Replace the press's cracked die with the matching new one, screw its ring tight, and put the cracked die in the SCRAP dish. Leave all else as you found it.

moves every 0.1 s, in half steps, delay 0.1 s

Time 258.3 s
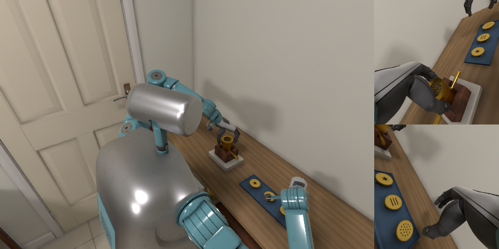C536 R599684379528595516550471581064t515507625i521587626m504587625e561672284 L544680458501600500400501491064t515493624i521414625m504414626e459613494

hold
Lt500497500i500503500m500503500
Lt500492500i500505500m500505500
L500500500500498500500t500490500m500505500
L500500500500490500500t500496500i499500500m500500499
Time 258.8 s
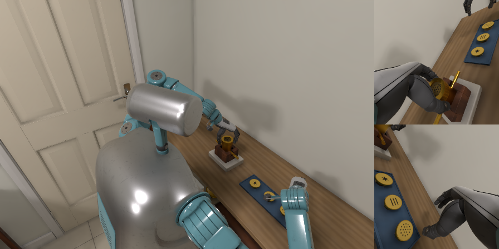C536 R599684379528595516550471581064t515507625i521587626m504587625e561672285 L544680458500600500400501491059t515490624i521417625m504416626e460613494

L500500500500464502500t500501500i500501500m500501500
L502500500500436502500t501489499i499509499m500506499
L502500502500410500500t502476496i499517498m500510499e566474461
L500500502500392500500t503468492i499522496m500513497
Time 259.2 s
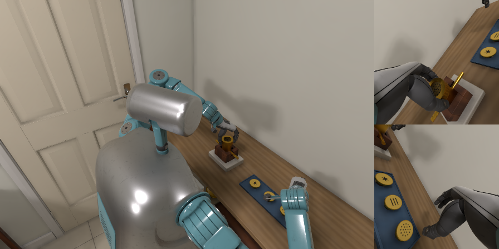C536 R599684379528595516550471581064t515507625i521587626m504587625e561672285 L545680458499600500409499459053t515485624i521418625m504417626e468610490

L500500502500384500500
L500500502500384500500t502468492i499523496m501514497e586486435
L500500502502384500500
L498500502502384500500
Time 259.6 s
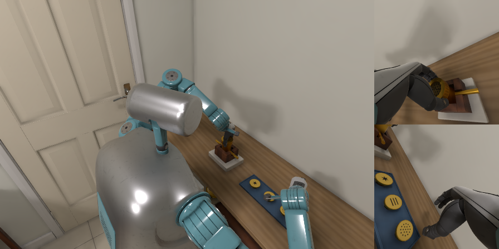C536 R599684379528595516550471581064t515507625i521587626m504587625e561672285 L545680459500600499470499405051t515484624i521419625m504418625e486607476

L496500502500384500500t502470493i499521497m500513498
L496500502500384502500t501473494i499520497m500512498
L496500501500384502500t500474494i499518497m500511498
L496500499500386500500t499475495m500510498
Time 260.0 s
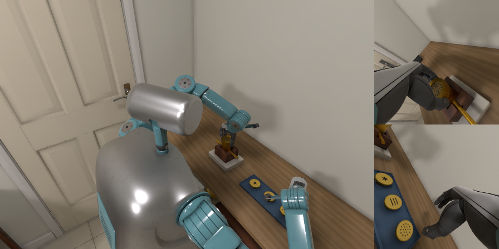C536 R599684379528595516550471581064t515507625i521587626m504587625e561672285 L545679459500600500553500415051t517485625i522419625m504418626e498613467

L496500499500386500500t499476495i499517498
L496500499500384502500t499477495i499516498e522534485
L496500497500384502500m500509498
L496500497500386500500i498515498
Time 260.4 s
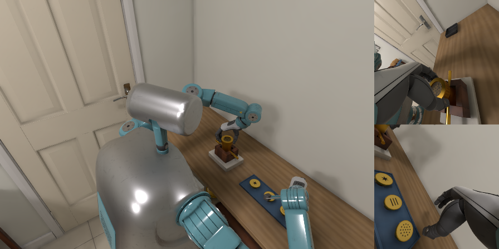C536 R599684379528595516550471581064t515507625i521587626m504587625e561672285 L545679460500600500596500474051t516486625i522420626m504419626e502619465

L496500499498384500500t499475495
L496500499498384500500t499473494i499515497
L496500497500384500500e447490561
L498500496500384498500
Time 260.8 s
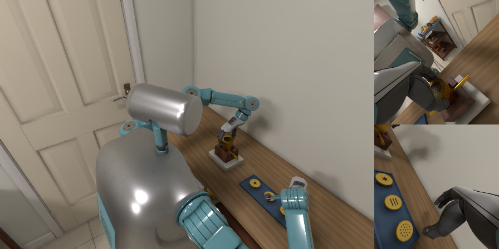C536 R599684379528595516550471581064t515507625i521587626m504587625e561672284 L544679459500600501577500563051t515487624i522421625m504419625e496622474

L498500498498382498500
L498500498498382498500
L500500498498384500500t503474495m500509498
L500500498498388500500
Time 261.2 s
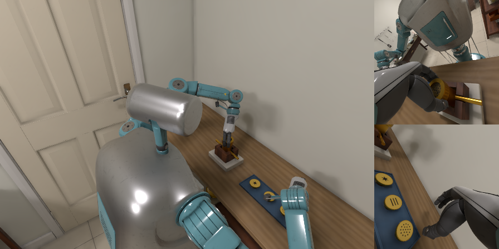C536 R599684379528595516550471581064t515507625i521587626m504587625e561672284 L544679459500600501502499600051t513486624i522421625m504419625e477617488

L500500498498404498500e424456522
L500498498498428498500
L502498500498460498500e474486505
Lt505474495
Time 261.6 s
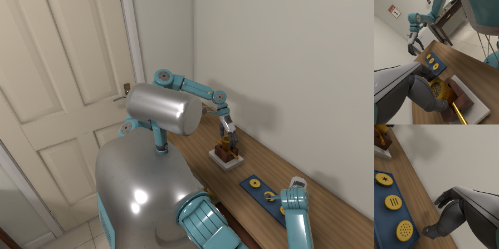C536 R599683379528594516550471581064t515507625i521587626m504587625e561672284 L544679459500600500446500584051t513486624i522421625m504419625e466610491

hold
L502498498500500500500
Lt503473495i498515498
hold
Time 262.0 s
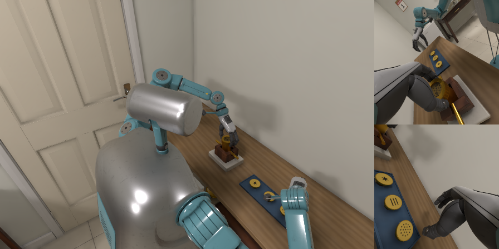C536 R599684379528595516550471581064t515507625i521587626m504587625e561672284 L544679459500600500441500581051t515486624i522421625m504419625e465610491

Lt502479497i499511499m500507499
L500500500t501493500i500504500m500502500
Lt500501500i501500500m500499500
L500500500500502500500t500501500i501499500m500499500
L500500500500510500500t500501500i501498500m500498500
L500500500500536500500t500502500i500498500m500497500
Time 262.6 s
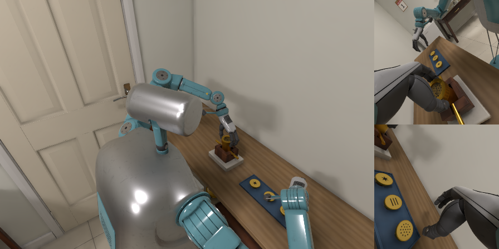C536 R599684379528595516550471581064t515507625i521587626m504587625e561672284 L544679459500600500442500582056t515489624i522419626m503418626e466611491

L500500502500564500500t500505500i500495500m500495500
L500502502500590500500i499496500m501497500
L500502502500606500500t500503500
L500500502500614500500t501500500
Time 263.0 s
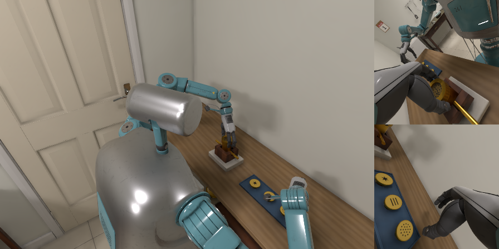C536 R599684379528595516550471581064t515507625i521587626m504587625e561672284 L544679459500600500491500600064t515493624i522415626m504414626e479619488

L500500500502616500500
L502500500502616500500t500499500
L502500502502616502500t500499500e573510424
L502500502502616502500
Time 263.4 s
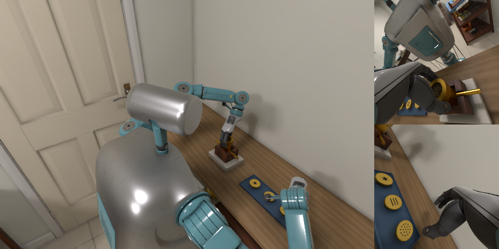C536 R599684379528595516550471581064t515507625i521587626m504587625e561672285 L544679459501600499569500572064t515493624i521415626m504414626e496624473

L502500500502616500500e539484443
L502500500502616500500
L502500502504616499500
L502500502502616500500
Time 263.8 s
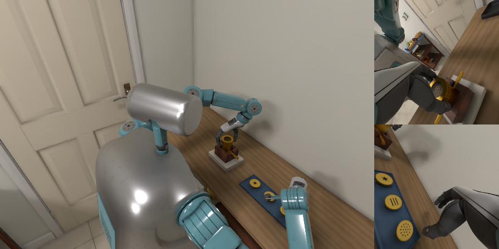C536 R599684379528595516550471581064t515507625i521587626m504587625e561672285 L544679459500600499600500495064t515493624i521415626m504414626e502620465

L502500500500616500500e482458504
L500500498500614500500
L500500498500614500500
L502498498500614500500
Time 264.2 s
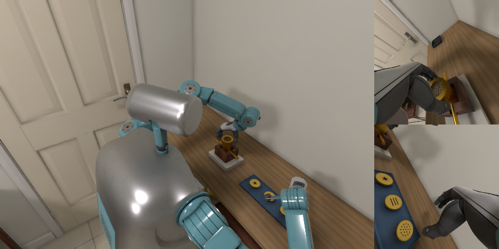C536 R599684379528595516550471581064t515507625i521587626m504587625e561672285 L545679459500600500562500421064t515493624i521415626m504414626e496612468

L500500498500614500500
L500500498500614500500e438470548
L500500498500616500500
L498500498500616500500
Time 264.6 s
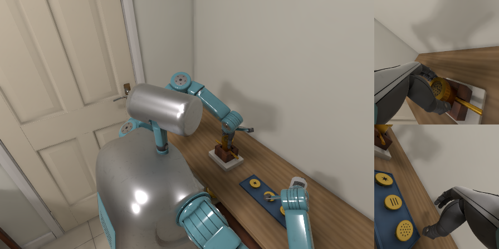C536 R599683379528595516550471581064t515507625i521587626m504587625e561672284 L545679459500600500481500402064t515493624i521415626m504414626e484606478

L498500498498614500500
L498500498498614500500
L498500500500612500500e412524553
L498500500500594500500
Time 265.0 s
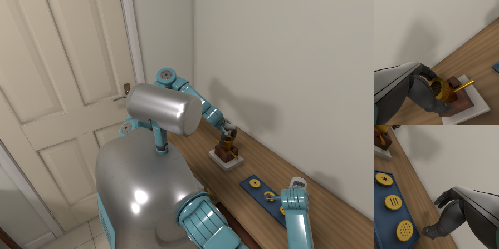C536 R599684379528595516550471581064t515507625i521587626m504587625e561672284 L545679458500600500419500441064t515493624i521415626m504414626e470609488

L500500502500570498500
L500500502498538498500
hold
L502500500500502500500
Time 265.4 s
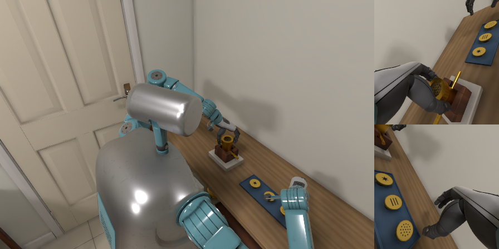C536 R599684379528595516550471581064t515507625i521587626m504587625e561672284 L544679458501600500400501491064t515493624i521414626m504414626e459613494

hold
hold
L500500500500498502500t500497500i500502500m500503500
Lt500492500i500508500m500509500
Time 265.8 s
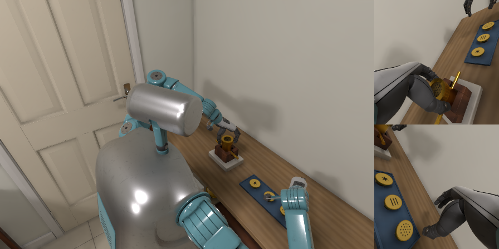C536 R599684379528595516550471581064t515507625i521587626m504587625e561672285 L544679458501600500400501491064t515493624i521414626m504414626e460613494

L500500500500498500500t500488500i500512500m500512500
L500500500500492500500t500497500i500501500m500500499
L498502500500464500500t501488499i499505500m500502499
L500502500500432500500t502475496i499513498m500507498e543480476
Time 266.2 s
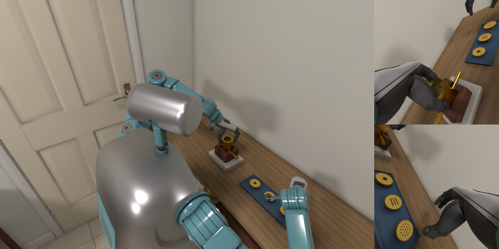C536 R599684379528595516550471581064t515507625i521587626m504587625e561672284 L545679458500600500401500485055t515488625i522419626m504418626e461612493

L502500502500406500500t503469493i499520496m500511497
L502500502500390500500t502471493e584468445
L502500502500380500500t502468492i499523495m500515497
L500500502500378500500
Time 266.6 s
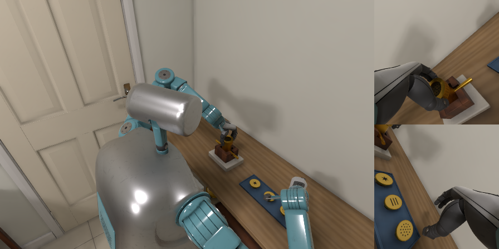C536 R599684379528595516550471581064t515507625i521587626m504587625e561672285 L545679458500600500435500424051t516485624i522420625m504418625e478606483

L498500502500380500500
L498500502500380500500
L498500502500380502500e562520446
L496500501500382502500
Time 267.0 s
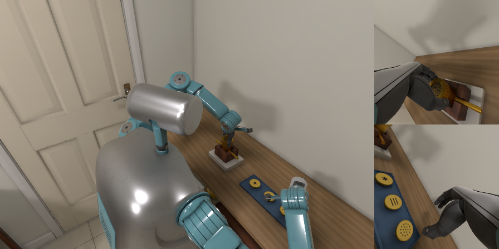C536 R599684379528595516550471581064t515507625i521587626m504587625e561672285 L545679459500600500518500402051t516485625i522420625m504419625e493610470

L496500501502382500500
L496498501500380500500
L496498499500380500500
L496496499500380500500e519532492
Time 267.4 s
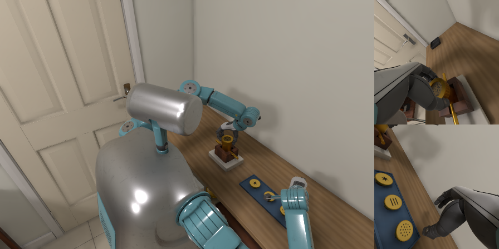C536 R599684379528595516550471581064t515507625i521587626m504587625e561672285 L545679460500600500588500452051t517486625i522420625m504419625e501618465

L496496499500380500500
L496494499498380500500t499467491m501512498
L496494499498380500500
L496496499500384500500e456494554
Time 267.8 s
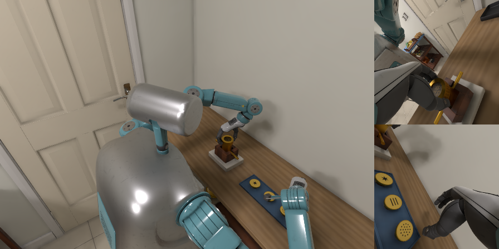C536 R599684379528595516550471581064t515507625i521587626m504587625e561672284 L545679459500600500593500537051t516486625i522421625m504420626e499622469

L498496500500402500500
L498498500498426500500
L500498500498458500500
L500498500500484500500
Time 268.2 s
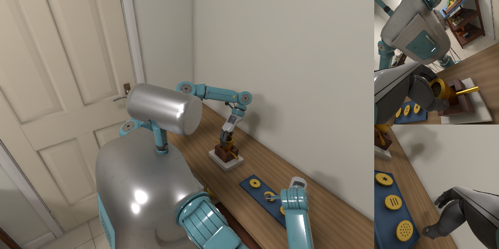C536 R599684379528595516550471581064t515507625i521587626m504587625e561672284 L544678459500600500552500585051t515486624i522421625m504420626e491620478

hold
hold
L500476500
L500454500500502498500
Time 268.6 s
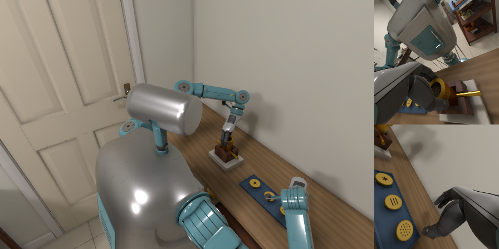C536 R599684379528595516550471581064t515507625i521587626m504587625e561672284 L544678459499600500549500587051t515486624i522421625m504419626e491620478

L496450502500510498500
L491460507500522500500
L486478514502536498500
L482492518503548496500
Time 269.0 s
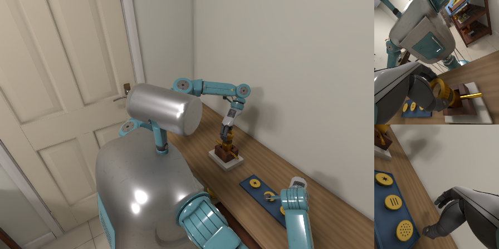C536 R599684379528595516550471581064t515507625i521587626m504587625e561672285 L543668460501600500559500581051t514486624i522421625m504419626e491616476

L478500519505554493500
L478502517507554491500
L478500517509554489500
L476500517511554489500t504466492m501513497e473472509
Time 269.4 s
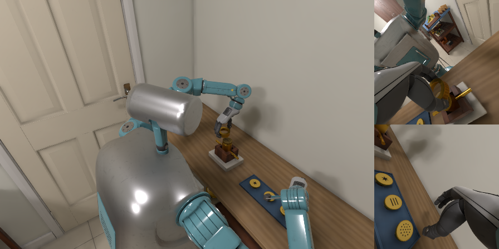C536 R599684379528595516550471581064t515507625i521587626m504587625e561672285 L539668464506600502582494556051t514486624i522421625m504419626e490615477

L476500517515554488500
L476500517517552488500
L478500517517552490500
L478500519519552492500
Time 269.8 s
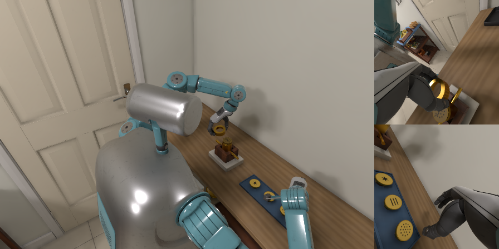C536 R599684379528595516550471581064t515507625i521587626m504587625e561672284 L534669468518598508597481513051t515486624i522421625m505419626e482608480

L478500517520552496500
L478502517520552497500
L478500519520552499500
L478500519519550504500e474482505
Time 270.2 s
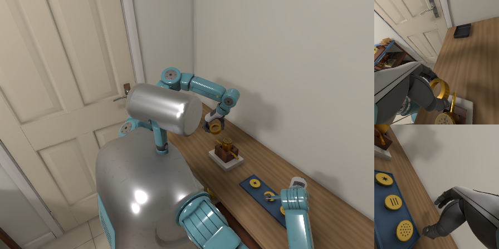C536 R599684379528595516550471581064t515507625i521587626m504587625e561672284 L530669472526595514593478472051t515486624i522421625m505419626e476605483

L478500517519550508500
L480500517517550510500
L480500519517550510500
L480500519517550510500
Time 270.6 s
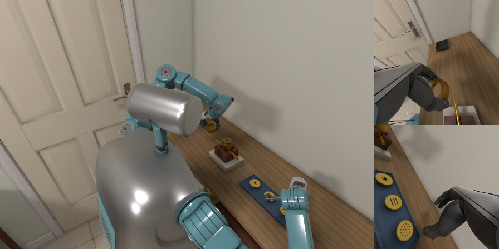C536 R599684379528595516550471581064t515507625i521587626m504587625e561672284 L525669476527595516577489437051t515486624i522421625m505419626e471602484

L478502519515550510500
L480504519516550512500
L480510517516550512500e467496512
L482520514515550510500e467500512
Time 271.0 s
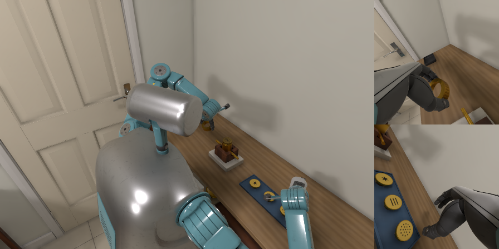C536 R599684379528595516550471581064t515507625i521587626m504587625e561672284 L521670481526595518548503412051t515486624i522421625m505419626e464602487

L484532514515550510500
L486544516516550512500
L488554514514550512500
L487562512512552513500e470552532
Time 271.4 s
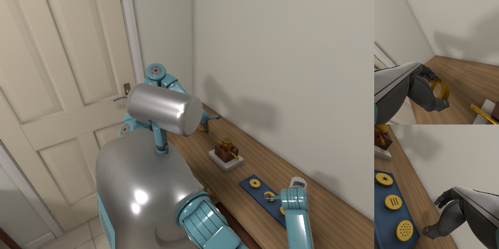C536 R599684379528595516550471581064t515507625i521587626m504587625e561672285 L518678484525595519511517402051t515486624i522421625m505419626e458605491

L489566509504552520500e453574544
L492566513495552527500e439578540
Re500502502 L494566515488552532500e429576531
L494564515484552532500e430572523
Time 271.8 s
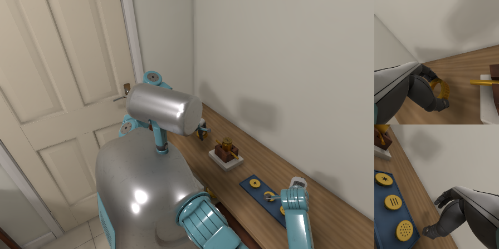C536 R599684379528595516550471581064t515507625i521587626m504587625e561672285 L515690486517598513476517405051t515486624i522421625m505419626e451617498

L492556513487548524500e435564514
L491550511492540515500e449544509
L495540507495526507500
L498530502498514502500
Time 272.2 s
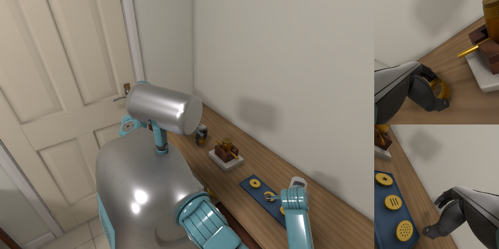C536 R599683379528594516550471581064t515507625i521587626m504587625e561672285 L513704488500600501441501420051t515486624i522421625m505419626e437631501

L500526502e492524503
L500524500e498526502
L500514500
hold
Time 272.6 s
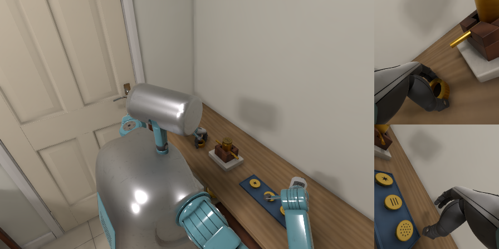C536 R599683379528594516550471581064t515507625i521587626m504587625e561672285 L513709488500600501437501422051t515486624i522421625m504420625e437635501

hold
hold
L500508500t503474495i498516498m500509498
Lt501491499i499505499m500503499
R498506500499506504500 Lt500501500i500499500m500499500
